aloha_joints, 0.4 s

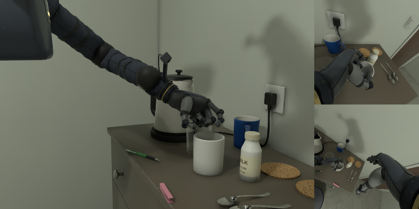R joints 6 135 32 129 -63 61 -124, 385 -214 1461, 0 0 -100, 100 0 0, 96, tips 15 -12 123, 21 106 124, 4 106 125, -13 107 122, -28 104 102. L joints 53 23 -91 100 5 -39 125, 492 -122 1070, -1 -77 -64, -100 1 0, 36, tips 15 -12 111, 15 -82 112, 6 -44 74, -10 -41 65, -22 -39 59. Torso joints 925. Camera 107 -774 1277, 35 92 -19, 93 -35 0
[0.932, 0.402, -1.581, 1.746, 0.081, -0.674, 2.174, 0.37, 0.015, -0.012, 0.111, 0.015, -0.082, 0.112, 0.006, -0.044, 0.074, -0.010, -0.041, 0.065, -0.022, -0.039, 0.059, 0.104, 2.359, 0.551, 2.251, -1.104, 1.071, -2.158, 1.00, 0.015, -0.012, 0.123, 0.021, 0.106, 0.124, 0.004, 0.106, 0.125, -0.013, 0.107, 0.122, -0.028, 0.104, 0.102, 0.925]

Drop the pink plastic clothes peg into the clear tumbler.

[1.041, 0.290, -1.690, 1.831, 0.231, -0.991, 2.047, 0.15, 0.017, -0.026, 0.107, 0.017, -0.066, 0.108, 0.006, -0.044, 0.074, -0.010, -0.041, 0.065, -0.021, -0.040, 0.059, 0.104, 2.359, 0.550, 2.253, -1.105, 1.070, -2.157, 1.00, 0.015, -0.012, 0.123, 0.021, 0.106, 0.124, 0.004, 0.106, 0.125, -0.013, 0.107, 0.122, -0.028, 0.104, 0.102, 0.926]
